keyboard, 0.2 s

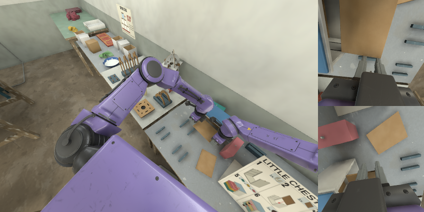R 333 646 195, 1 100 -3, -81 -1 -59, 24. L 237 647 328, 0 100 -1, -81 -1 -59, 24. Base. Camera 771, 0 81 58, 100 0 0

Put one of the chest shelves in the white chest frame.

R> w2 x1 L> d1 w1 x1
